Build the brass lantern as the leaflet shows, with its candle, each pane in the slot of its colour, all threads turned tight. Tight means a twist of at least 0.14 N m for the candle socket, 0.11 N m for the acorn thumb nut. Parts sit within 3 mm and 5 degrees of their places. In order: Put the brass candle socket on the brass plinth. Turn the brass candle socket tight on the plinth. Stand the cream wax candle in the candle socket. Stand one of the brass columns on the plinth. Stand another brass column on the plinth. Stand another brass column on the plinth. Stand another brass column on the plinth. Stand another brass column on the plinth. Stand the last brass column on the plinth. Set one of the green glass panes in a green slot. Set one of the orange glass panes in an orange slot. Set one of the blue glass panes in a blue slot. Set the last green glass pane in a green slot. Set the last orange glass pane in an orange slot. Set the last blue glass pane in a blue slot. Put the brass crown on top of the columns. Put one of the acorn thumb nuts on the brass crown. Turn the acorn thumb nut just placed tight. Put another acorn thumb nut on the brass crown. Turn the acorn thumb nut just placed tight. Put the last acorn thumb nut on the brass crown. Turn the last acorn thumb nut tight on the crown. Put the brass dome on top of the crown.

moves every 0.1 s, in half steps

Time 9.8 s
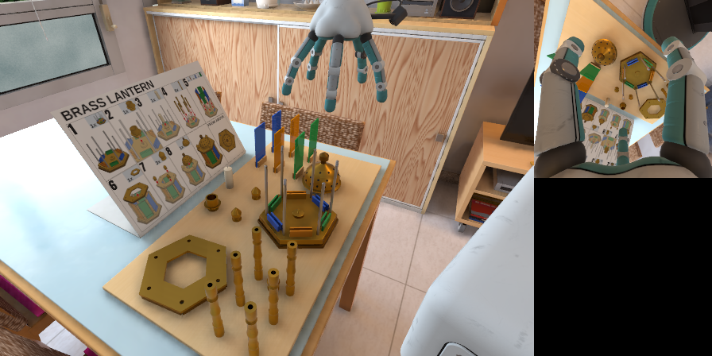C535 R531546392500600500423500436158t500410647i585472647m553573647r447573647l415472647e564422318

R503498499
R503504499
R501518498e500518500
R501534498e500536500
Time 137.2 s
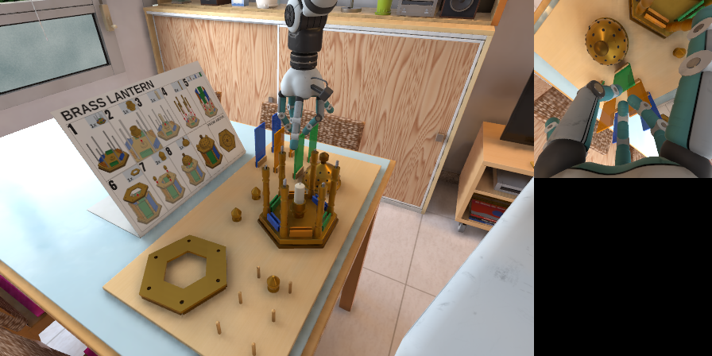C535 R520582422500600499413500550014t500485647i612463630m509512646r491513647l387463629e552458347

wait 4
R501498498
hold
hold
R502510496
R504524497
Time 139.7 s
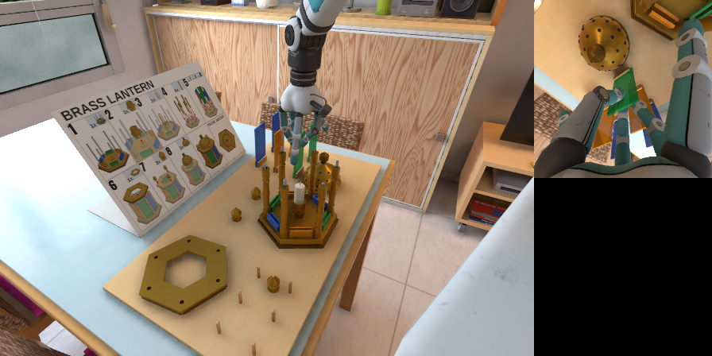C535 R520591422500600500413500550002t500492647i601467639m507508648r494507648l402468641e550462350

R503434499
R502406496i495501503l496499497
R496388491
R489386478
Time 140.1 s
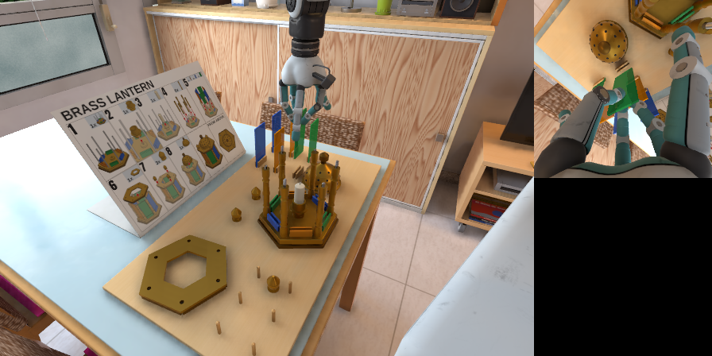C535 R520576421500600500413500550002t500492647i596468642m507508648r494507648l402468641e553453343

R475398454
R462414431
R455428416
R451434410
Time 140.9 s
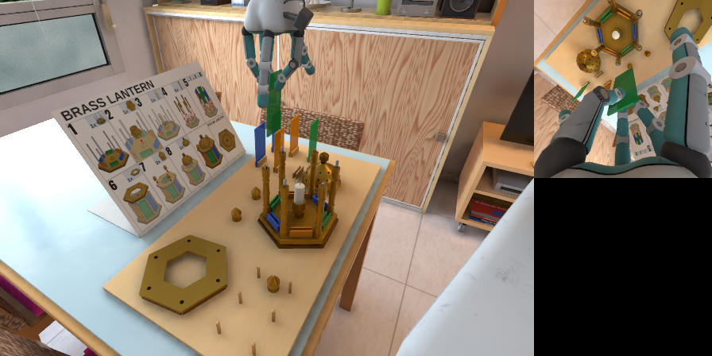C535 R502545389500600500413500550002t500492647i595469642m507508648r494507648l402468641e556437315

R479576463
R495590488
R503574499
R504546500
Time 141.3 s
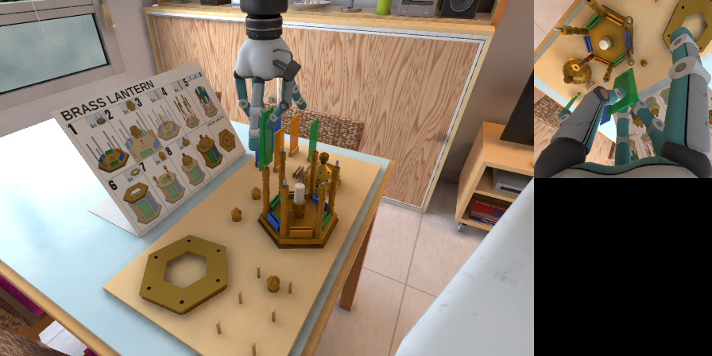C535 R499561385500600500413500550002t500492647i595469643m507508648r494507648l402468641e551440320

R504520497
hold
hold
hold
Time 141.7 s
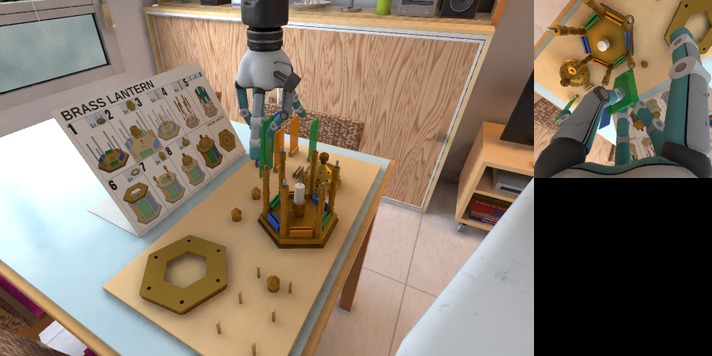C535 R499564384500600500413500550002t500492647i595469643m507508648r494507648l402468641e550441321

hold
hold
hold
R504498502
hold
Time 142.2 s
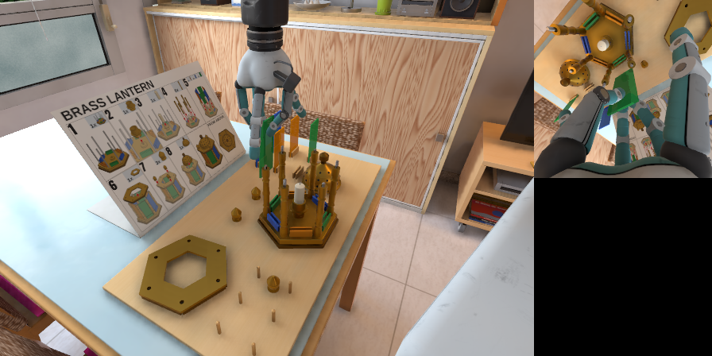C535 R499564385500600500413500550002t500492647i595469643m507508648r494507648l402468641e550441321

hold
hold
R503498499504498497500
R504498497506496497500
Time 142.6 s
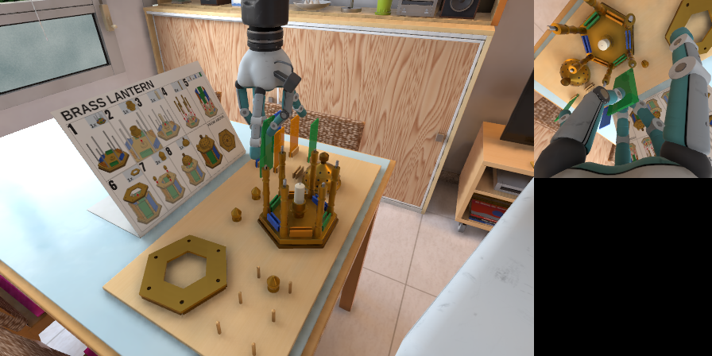C535 R499564385501600501413500549002t500492647i595469643m507508648r494507648l402468641e550441320

R507498495
R513500493
R518502492
R519504490
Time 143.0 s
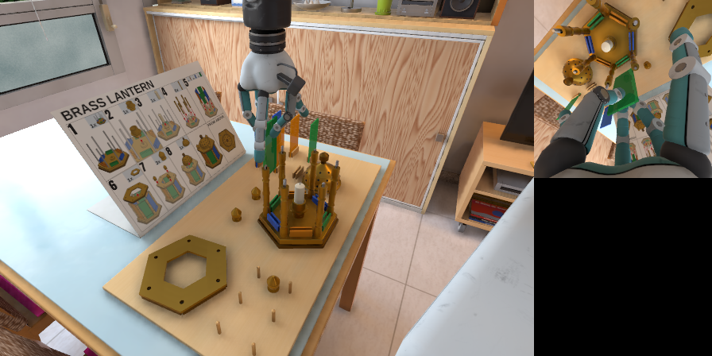C535 R501565384501600502412500548002t500492647i595469642m507508648r494507648l402468641e551440319

R515510493
R510516494
R504512497
R503504499
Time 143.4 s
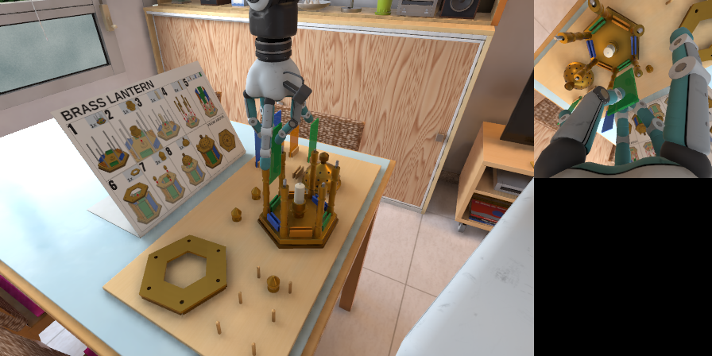C535 R503568383501600502412500548002t500492647i595469643m507508648r494507648l402468641e551440319

hold
hold
hold
R501506498
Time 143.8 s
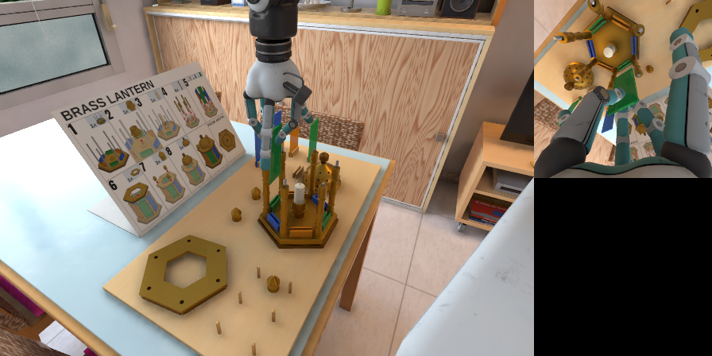C535 R503568383501600502412500548002t500492647i595469643m507508648r494507648l402468641e551440319

R501514498500502500500
R503528499
R503538499
R503542499
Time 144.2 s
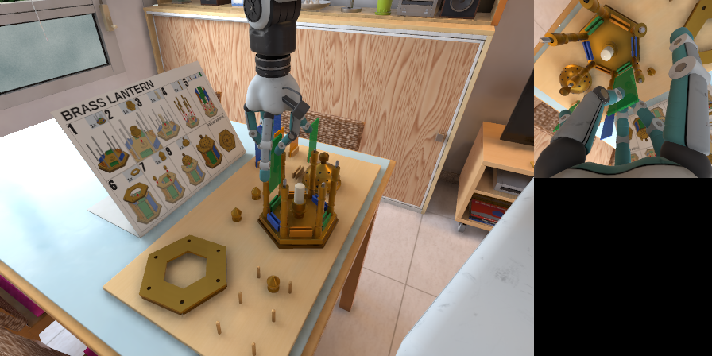C535 R503575382502600502413500549002t500492647i595469642m507508648r494507648l402468641e549442322

R503542499
R503534499
R503526499
R503520499
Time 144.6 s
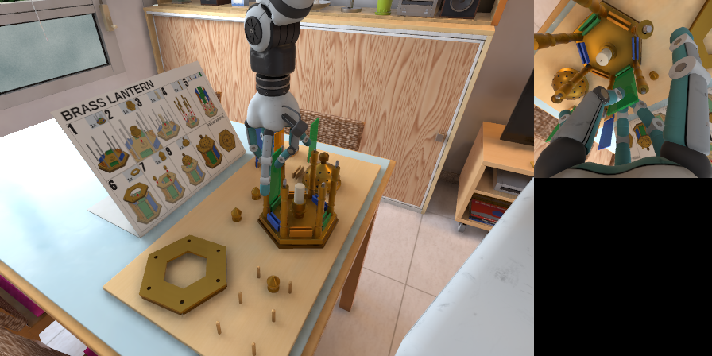C535 R503582382502600502413500549002t500492647i595469643m507508648r494507648l402468641e546445326

R503518499
hold
hold
R503498499
Ri499501500r504494496
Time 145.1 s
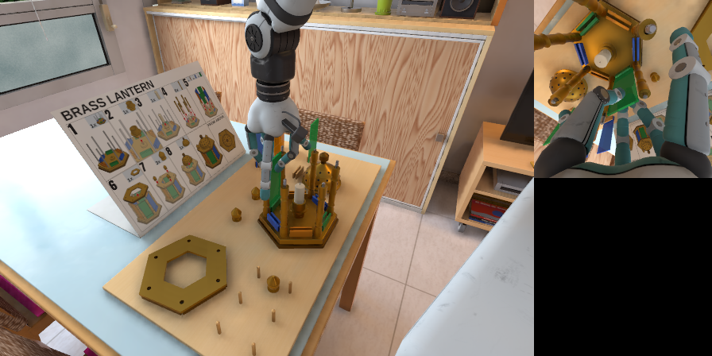C535 R503584382501600502413500549002t500492647i595469643m507508648r494507648l402468641e545446327

hold
R500504500
R500510500t500504498m496496497r503495497l497499498
R500510500498500499500t500501499m499499499r501498499l499500499
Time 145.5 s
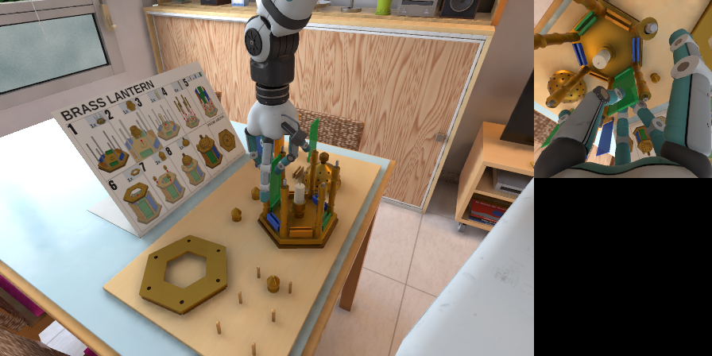C535 R503585382502600502413500549003t500492647i594470643m507508648r494508648l402468641e544447328

R502506501t500499500m501500500r500501500l499500500
Rm500501500
Rt500499500m500501500r500501500
Rm500501500r499501500l500499500
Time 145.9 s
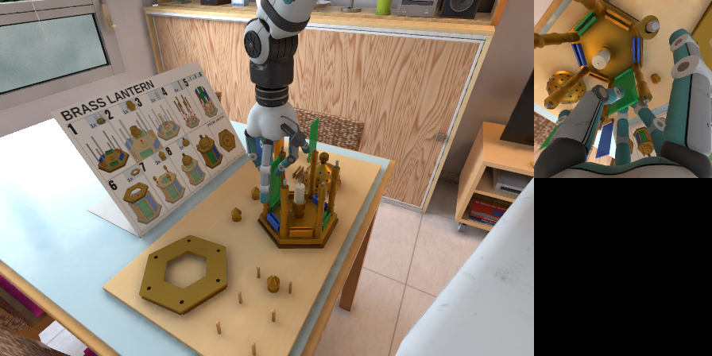C535 R503586383502600502413501549006t500490647i594470643m508510648r493509648l402469641e544447329

Rt500497499i501499500m501502499r498502499l499499499
Rt500495500i507498496m502504499r497504499l495498496
Ri511496493m502503499l491497493
Ri513496491m501502500r499502500l491497494
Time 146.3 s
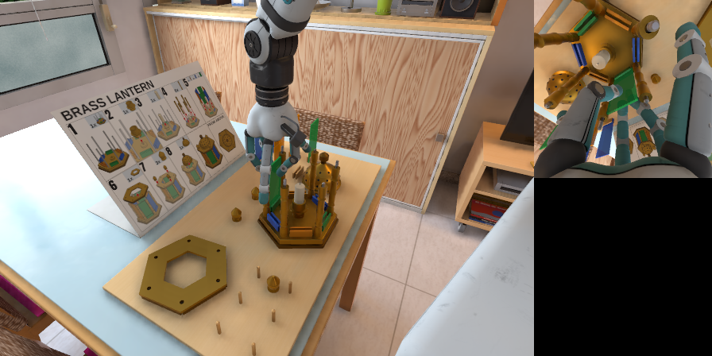C535 R503586383502600502413501549014t500485647i602467638m509512647r490512647l398467638e544447329

R503496499i511497492l488496490
R503482499i508498494
R503464499i505498496
R501438510l497499497
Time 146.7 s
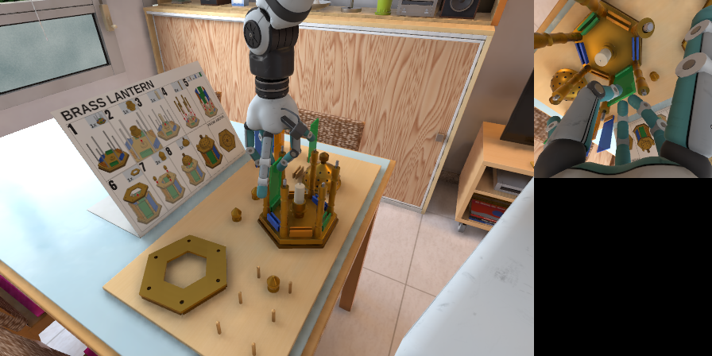C535 R503581383502600502413501549015t500485647i612464630m510513647r491512647l389464631e545446327

R503422527
R507436563i501500499
R511466597
R512490616497500501500
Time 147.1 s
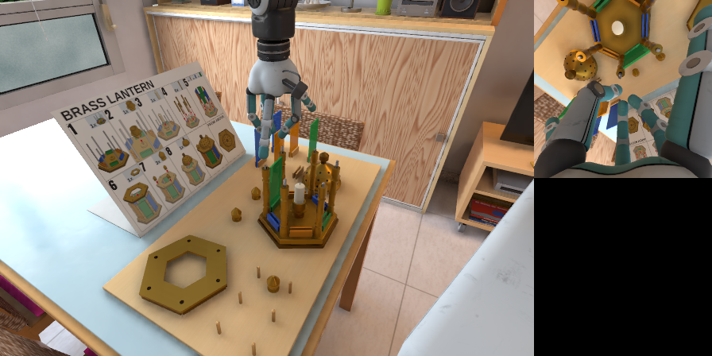C535 R504570398502600501413501549015t500485647i612463629m509513647r491512647l387463629e548445328

R514496617
R515496615499502502500
R514500612501502503500
R513528594
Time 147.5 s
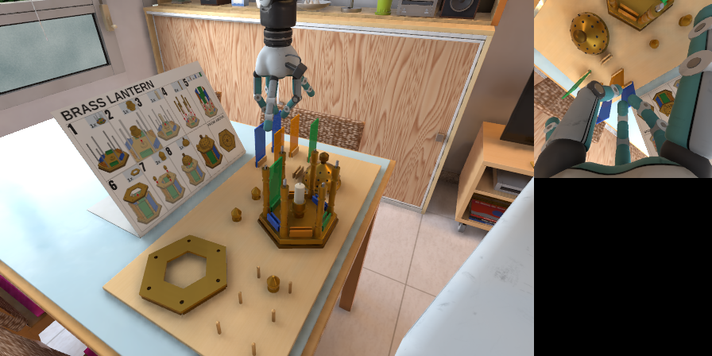C535 R506570420501600500413501550015t500485647i613463629m509513647r491512647l387463629e547456343

R509556567
R505558532
R502542508502500501500
R501520498
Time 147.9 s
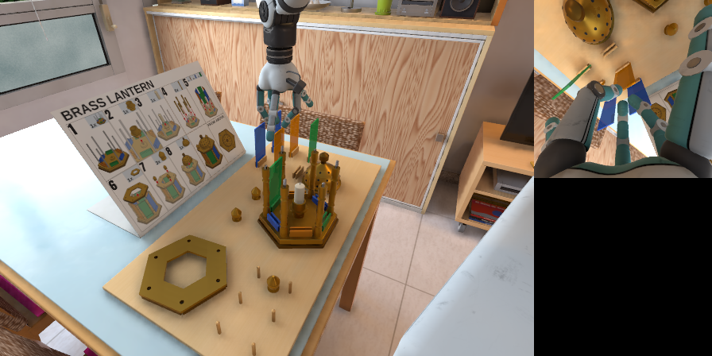C535 R507582430500600500413500550015t500485647i613463629m509513647r491512647l387463629e545466351

hold
hold
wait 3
R501498498
R499500497
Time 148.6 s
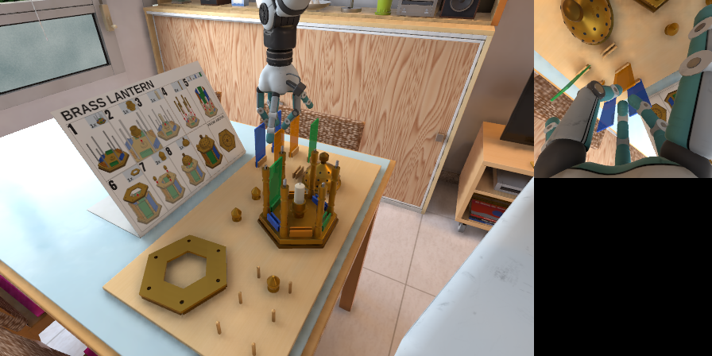C535 R507582429500600500413500550015t500485647i613463629m509513647r491512647l387463629e545466351

hold
R501498498
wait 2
R504510497
R505524498
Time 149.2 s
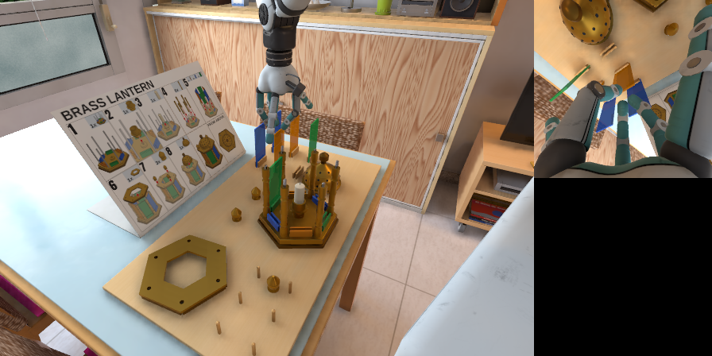C535 R507582429500600500413500550015t500485647i613463629m509513647r491512647l387463629e545466351

R505538498
R503540499t500502500m498498500r502498500
R501532498t500505500m496495500r504495500
R501514498t500505500
